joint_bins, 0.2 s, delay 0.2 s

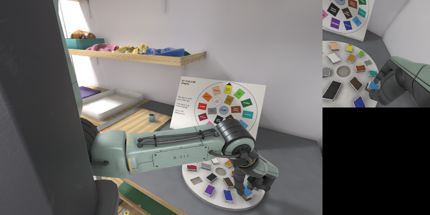R joints 89 -4 99 10 -59 -16, 137 -468 42, 0 0 -100, 26 -97 0, 10, tips 20 35 148, 21 74 150, 8 55 75, -13 51 67. Torso joints 775. Base. Camera -204 -163 484, 91 -10 -40, -11 -99 0

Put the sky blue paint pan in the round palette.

128 128 124 128 132 128 0 128 125 129 128 131 129 128 128 128 128 129 128 128 128 128 128
